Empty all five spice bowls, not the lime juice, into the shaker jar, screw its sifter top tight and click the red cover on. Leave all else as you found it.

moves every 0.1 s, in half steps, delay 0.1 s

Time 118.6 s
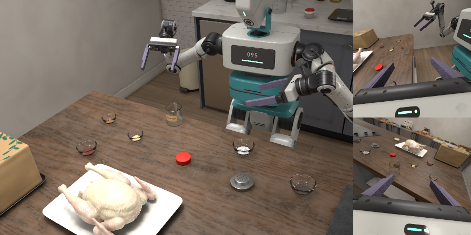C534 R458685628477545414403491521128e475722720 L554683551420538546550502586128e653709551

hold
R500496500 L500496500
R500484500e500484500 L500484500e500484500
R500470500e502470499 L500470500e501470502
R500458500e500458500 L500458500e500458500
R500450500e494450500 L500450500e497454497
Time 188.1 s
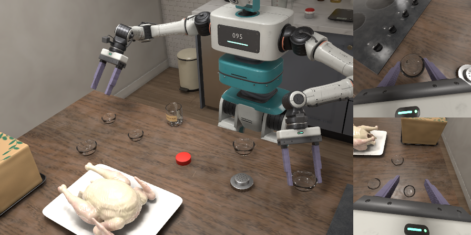C534 R399684587455574451427501568087e443661689 L579717461502578437400500497079e649663528

hold
hold
hold
hold
hold
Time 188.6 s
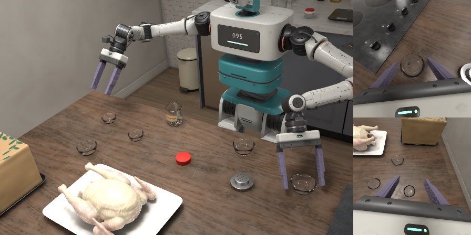C534 R399684587455574451427501568087e443661689 L579719462502578437400500497104e649663528

hold
hold
hold
R510504499498492501500 L499482509
R522510496496484501503 L495462517
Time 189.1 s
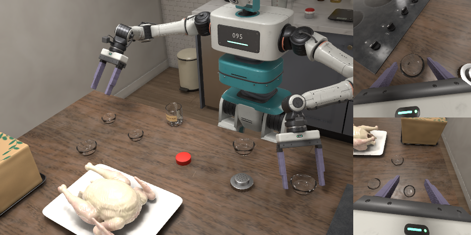C534 R399684587455574451427501568087e443661689 L579719462502578437400500497104e649663528

R537516497492474501500 L481442524506502500500
R553522494489462498506 L466438529514502504500
R568530493487450498500 L444462526524486515500
R580534493485442499503 L427490522532468525500e425510467
R588534492482440498500 L407504520539452531500e401514465
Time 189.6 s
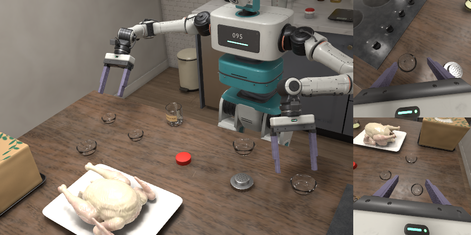C534 R411689586472570434410505543093e447660702 L572706468499584446400495494104e643662524

R591534493482438498503 L395504522542442530500e380512468
R592536495482436498500 L394504525544436523500
R590536498482436498500 L401502525542432517500
R591534500480436498500 L416502521536426511500
R592532501480436498505 L433502515528422507500
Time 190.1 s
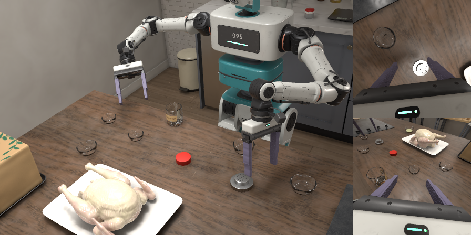C534 R436699585517557420401509486100e451660709 L544707474498598482422487438104e611664517

R592532503480438498500 L455502510518424504500
R589532505483440500500 L470502506511430502500
R574528506485448499500 L484500502507448502500
R559522505489458500503 L492500501504466501500
R542518504492472501500 L496500499502482499500
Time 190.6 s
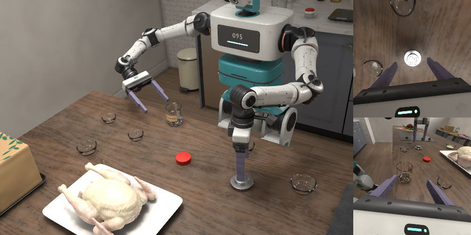C534 R461708586563543435427503432108e449676698 L532707477500600499480499402104e591661519

R527512503494482500500
R514506504498490501500
hold
hold
hold
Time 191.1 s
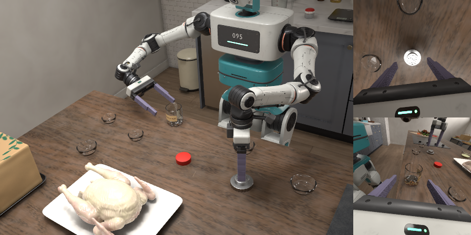C534 R466710587570541441436499423108e449678695 L532707477500600500485500401104e590661519

hold
R512512487 L502518499
R527524475499500498485 L502540499500502500493
R544534461 L501558497
R550536457502502499478 L499566498500500500488
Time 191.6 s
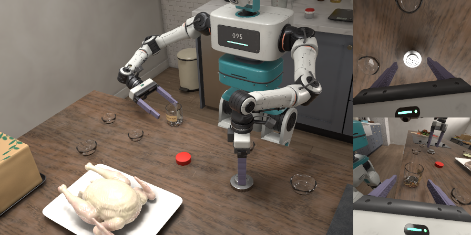C534 R471715582570540441436500423107e450682692 L532715477500600500484500401099e592665519

R544530463 L500558500
R530518472500500500500 L500542500
R516510486 L500520500
L498506501
hold
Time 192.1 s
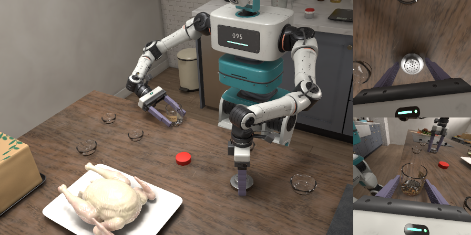C534 R479719576570541442436501423086e451686688 L532724477500600500484500401092e592669520

R500500500500500500460 L500500500500500500460
R500500500500500500460 L500500500500500500460
R500498500500500500460 L500500500500500500460
hold
R500500500
R500500500500500500460 L500500500500500500460
R500500500500500500490 L500500500500500500490
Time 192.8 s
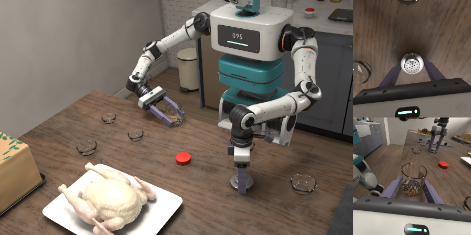C534 R479719576570541442436500423071e451686688 L532724477500600500484500401077e592669520

R500500500500500500490 L500500500500500500490
R500500500500500500490 L500500500500500500490
hold
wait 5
L500480500
L499458503
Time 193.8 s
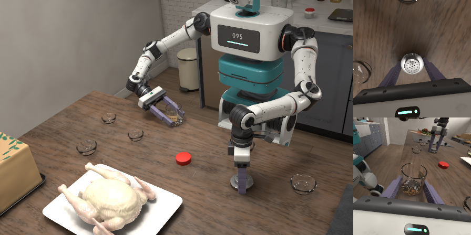C534 R479719576570541441436500423071e451686688 L532724477500600500484500401077e592669520

L491436516500502500500
L480426535500506500500
L464444566501512502500
L450468592503518503500e493484498
L443482603503518501500e493472498
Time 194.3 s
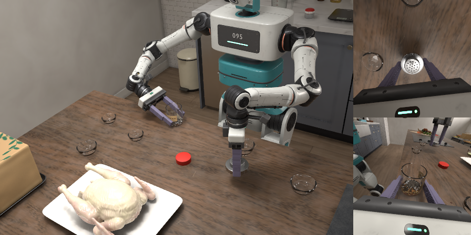C534 R479719576570541441436500423071e451686688 L527709485499600499479499402077e591664519

L442482605503518503500e483470500
L443484607503518503500e476476504
L442484605503518503500e465476508
L442484605503518503500e462476511
L442482605503518503500e453480517
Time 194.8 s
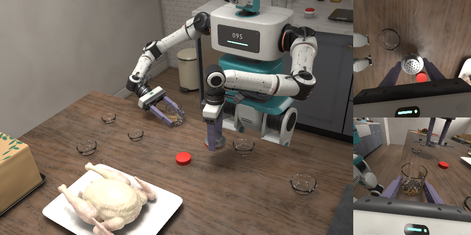C534 R479719576570541441436500423071e451686688 L512705513497600501463500407077e586657520

L442482605503520503500
L442482605503520503500
L443482603503518503500
L443482603501518504500
L442482605501518504500
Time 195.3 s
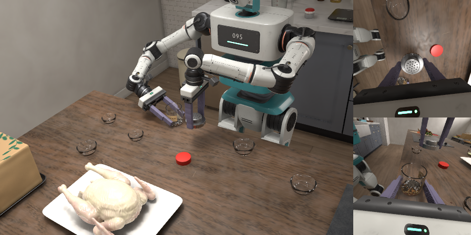C534 R479719576570541441436500423071e451686688 L496700542495600504447501415077e570653527

L442482605503518503500
L443484603503518503500
L447488597501518504500
L459504576501514504500
L471522551501508504500
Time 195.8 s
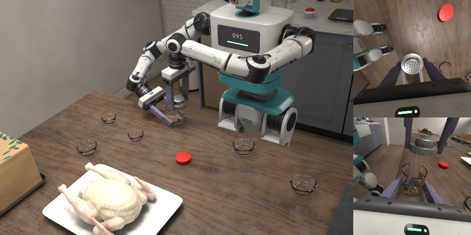C534 R479719576570541441436500423071e451686688 L480695571494600506433501426077e552649542

L485534524
L496534508501502502500
L500522500
hold
hold
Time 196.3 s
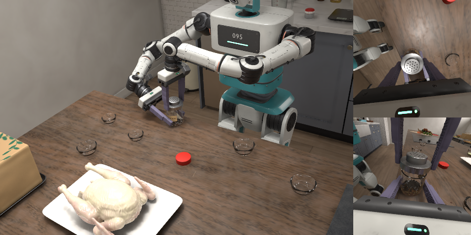C534 R479719576570541442436500423071e451686688 L476702578492599507429500429077e549653545

hold
L500506500
L500512500499498498500
L496510501
L495504504499500498500
L496502506494500496500
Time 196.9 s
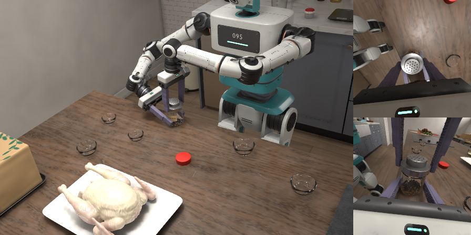C534 R479719576570541441436500423071e451686688 L476704578493600507430500428077e549653546

L497504503491500493500
L499504503490500491500
L500504500493500492500
L500504500
L501504497
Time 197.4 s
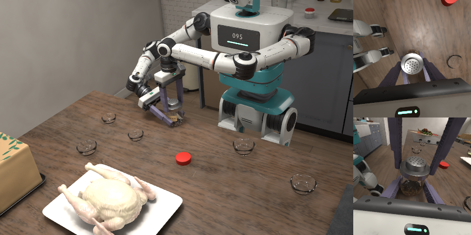C534 R479719576570541441436500423071e451686688 L475705578500600500430500428077e544651552

L502504499
hold
hold
hold
hold
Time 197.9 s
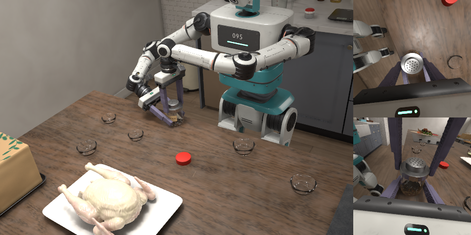C534 R479719576570541441436500423071e451686688 L475706578500600500430500428076e545651552

hold
hold
L499500498497522499500
L499504498497558499500
L500506500500584500500
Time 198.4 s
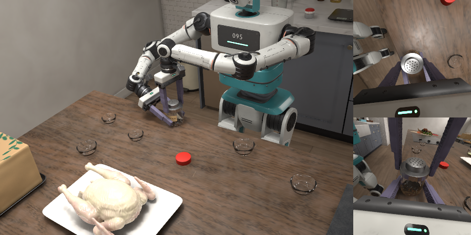C534 R479719576570541441436500423071e451686688 L475706578500600500426500433076e544651552

L500508500500592500500
L500506500500592500500
L500506500500592500500
L499504498500592500500
L500504500499592498500
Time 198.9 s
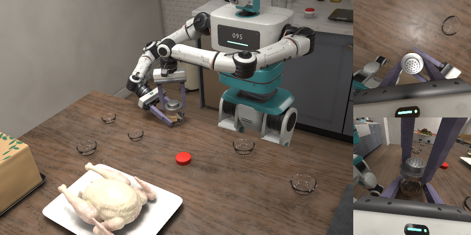C534 R479719576570541441436500424071e451686688 L475706578500600500401500510076e545650552

L500504500499592498500
L502504499500594500500
L501504497500594500500
L501502497499592498500
L499502498499592498500
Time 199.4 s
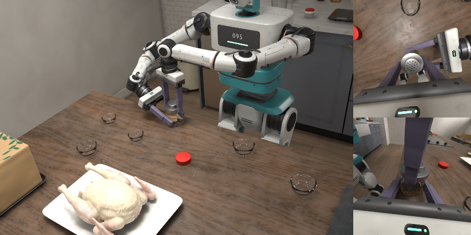C534 R479719576570541441436500423071e451686688 L475706578499600500444500583076e545649551

L502504499499592498500
L502504499499592498500
L501502497499592498500
L501502497500592500500
L499502498498592501500
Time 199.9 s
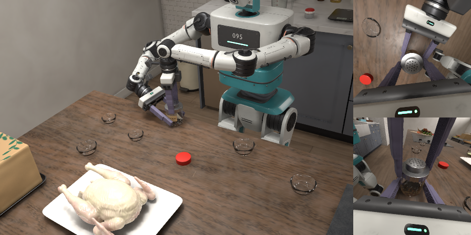C534 R479719576570541441436500424071e451686688 L475706578500600500528500596076e545648551

L499502498498592501500
L499502498500592500500
L499504498500592500500
L499504498498592501500
L499502498498592501500
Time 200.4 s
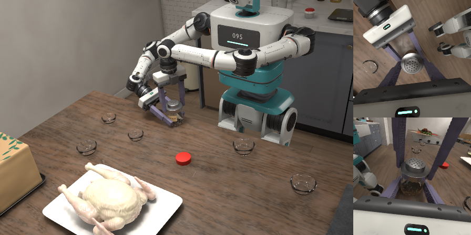C534 R479719576570541441436500423071e451686688 L475706578500600500595500532076e545648551

L499504498500592500500
L499504498500592500500
L499504498500592500500
L499504498500592500500
L499504498498592501500
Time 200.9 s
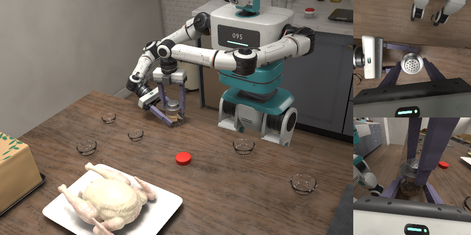C534 R479719576570541441436500423071e451686688 L475707578500600500590500456076e545647551

L499506498498592501500
L499506498500592500500
L499506498499592498500
L499506498499592498500
L499506498500578500514
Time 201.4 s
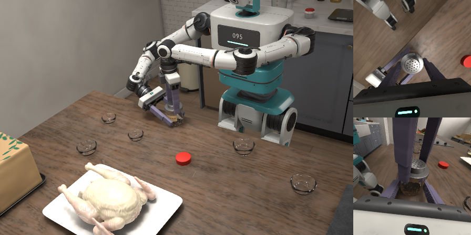C534 R479719576570541441436500423071e451686688 L475707578500600500515500401076e545647551

L499504498500542500500
hold
hold
L499504498498500501500
hold
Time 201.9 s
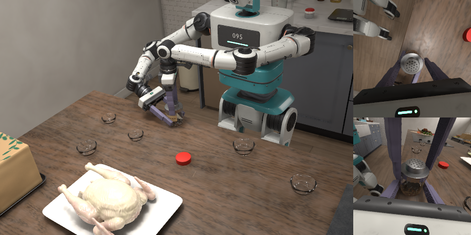C534 R479719576570541441436500423071e451686688 L475707578500600500488500401090e545647551

L501494502500486500500
L501490502500448500500
L501492502500418500500
L500496500500408500500
L500498500500408500500
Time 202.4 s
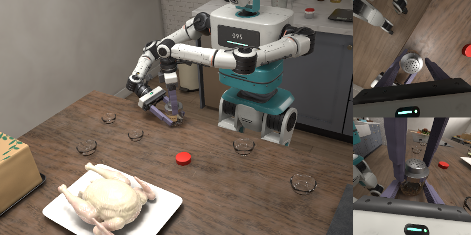C534 R479719576570541441436500423071e451686688 L476706578501600500531499405090e545646551

L500500500501406502500
L500500500501406502500
L500500500500408500500
L500500500500408500500
L500500500500406500500
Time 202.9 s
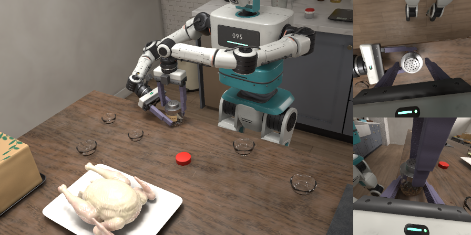C534 R479719576570541441436500423071e451686688 L475706578500600500593500463090e545646551

L500500500500406500500
R500500500 L500500500500406500500
L500502500500408500500
L500500500500408500500
L500500500500406500500
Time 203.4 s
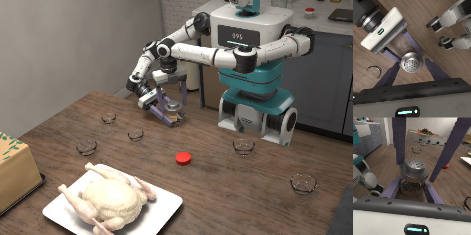C534 R479719576570541441436500423071e451686688 L475706578500600500591500541090e545645551

L500500500500406500500
L500500500500408500500
L500500500498408501500
L500500500498406501500
L500500500501406502500
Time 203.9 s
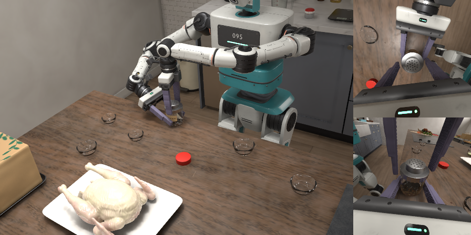C534 R479719576570541441436500423071e451686688 L475706578501600499517501599090e545645552

L500500500501406502500
L500500500500408500500
L501500502500408500500
L500500500500406500500
L500500500500406500500
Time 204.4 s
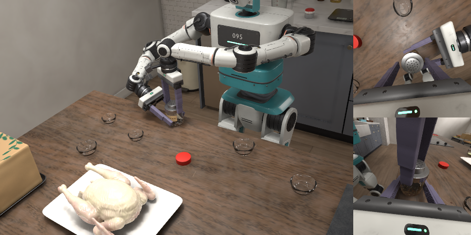C534 R479719576570541441436500423071e451686688 L475706578500600500441500581090e545644551

L500500500500414500460
L500500500500446500460
L500500500500482500460
hold
L500500500500500500460
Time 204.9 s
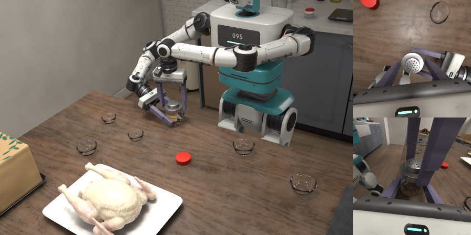C534 R479719576570541441436500423071e451686688 L475706578500600500406500534078e545644551

L500502500500500500490
L500504500500500500490
L500506500500500500490
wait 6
L500506500500522500500
L500506500500558500500
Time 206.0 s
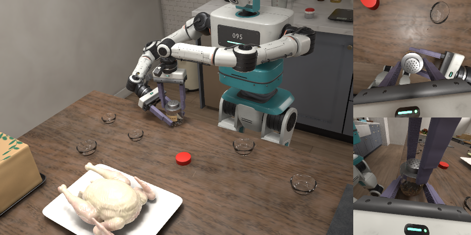C534 R479719576570540441436500423071e451686688 L475706578500600500408500540077e545644551

L500504500500584500500
L500504500500594500500
L501504497500596500500
L501504497500594500500
L501504497499594498500
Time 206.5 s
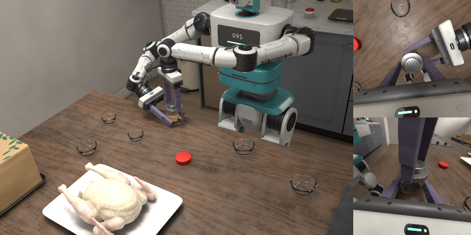C534 R479719576570541441436500423071e451686688 L475706578500600500468500595077e545644551

L501504497499594498500
L501504497499594498500
L501504497500594500500
L501504497500594500500
L501504497499594498500
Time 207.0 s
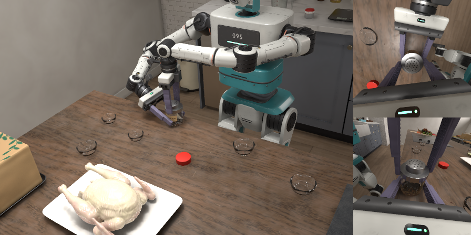C534 R479719576570541441436500423071e451686688 L475706578500600500545500589077e545645551

L501504497499594498500
L501504497500594500500
L501506497500594500500
L501504497499594498500
L501506497499594498500
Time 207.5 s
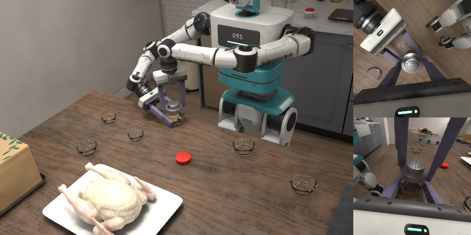C534 R479719576570541441436500423071e451686688 L475706579500600500597500523077e545645551

L501506496500594500500
L501506496500592500500
L499506496497576499500
L499506496497560499500
L499506496500554500500
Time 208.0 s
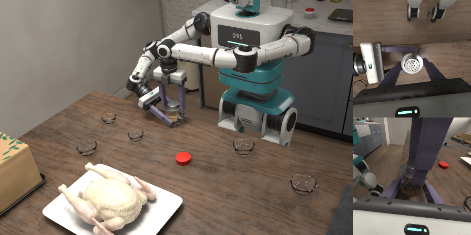C534 R479719576570540441436500423071e451686688 L475706579500600500585500447077e545645551

L499506496500554500500
L499506498498556501500
L499506498497556499500
L499508498499556498500
L499508498500558500500
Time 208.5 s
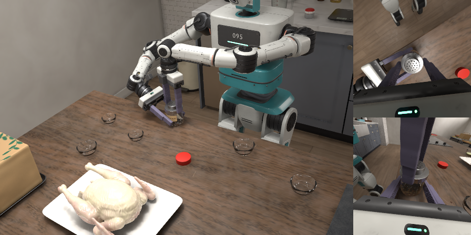C534 R479719576569541440434500424071e451686688 L475706578500600500550500414077e545645551

L500506500500560500500
L500504500500554500500
L500504500500534500490
L500504500498516501490
L500504500500506500490
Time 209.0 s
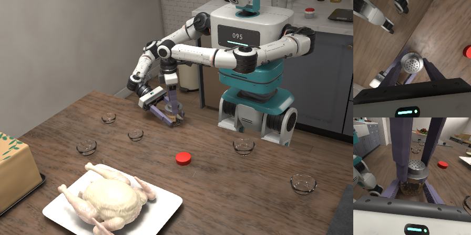C534 R479719575569541440435500424071e451686688 L475707578500600500515500401076e545645551

hold
hold
hold
hold
L501504497500508500500
L501506497500522500500
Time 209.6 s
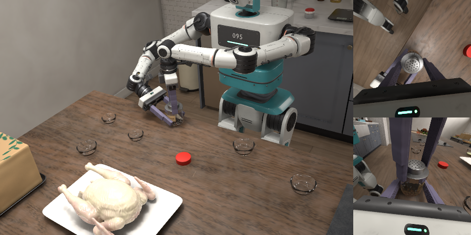C534 R479719576570541441435500424070e451686688 L475707578500600500514500401076e545645551

L499510498500536500500
L499512498497542499500
L500512500499544498500
L501510502500532500500
hold
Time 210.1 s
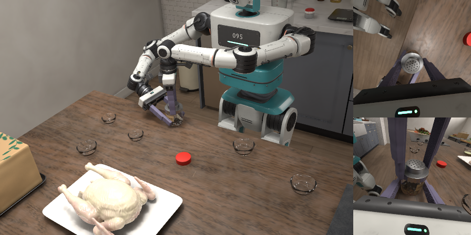C534 R478719575568541439433500426071e451685689 L475707578500600500491500400076e545645551

hold
L500500500500500500500
hold
hold
hold
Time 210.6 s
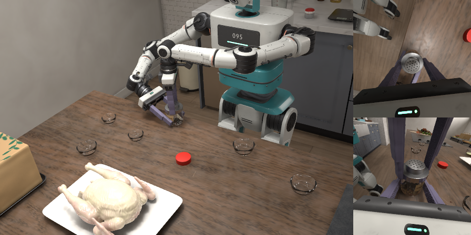C534 R478719576569541441435500424071e451686688 L475707578500600500489500401076e545645551

hold
L499500498500504500523
hold
hold
hold
hold
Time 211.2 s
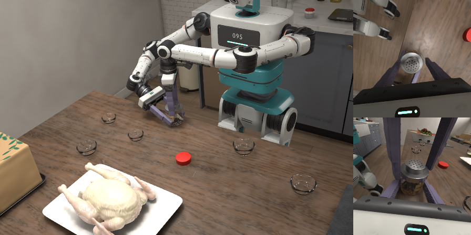C534 R479719576570541441436500423071e451686688 L475707578500600500488500401099e545645551

L500500500500500500500
L501498502500498500500
L501496502500490500500
L501488502500476500500
L501478502500458500500
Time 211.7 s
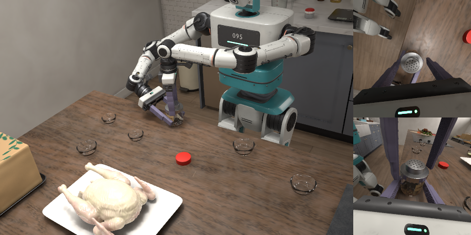C534 R479719576570541441436500423071e451686688 L475706578500600500493500400099e545645551

L500470500500438500500
L501466497500418500500
L502468493501406502500
L503472484502398506500
L505482471506396511497
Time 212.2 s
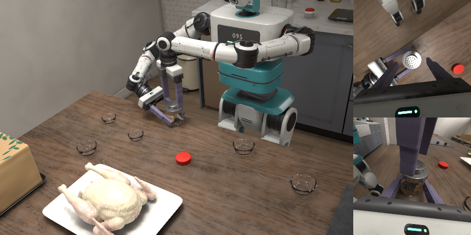C534 R479719576570541441436500423071e451686688 L476698577499600500560501420099e546641551

L508500451509398518500
L512514432511400524500
L515520423514400527500
L514522419517400530496
L513522417520402531500
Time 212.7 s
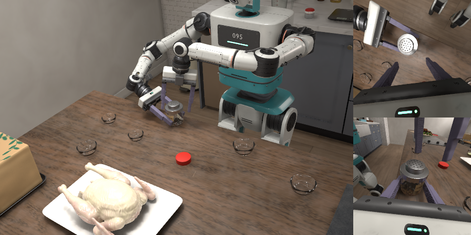C534 R479719576570541441436500423071e451686688 L479699561477597499597523505092e560642535

L515522416521404531500
L517522416522404532500
L517522416525404534495
L515522416527406535500
L516520418530408536500
